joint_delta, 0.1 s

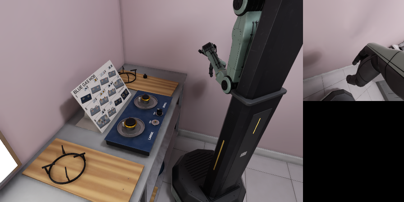R joints 13 -13 121 -38 -98 70, 372 -190 128, -1 -2 -100, -2 -100 2, 26, tips 19 25 148, 20 87 150, 8 52 90, -13 48 79. Torso joints 776. Base. Camera -611 811 865, 72 -34 -61, -42 -91 1

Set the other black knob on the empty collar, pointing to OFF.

R501499501501501500501t501500500i500500500m500500500r500500500 B521501537
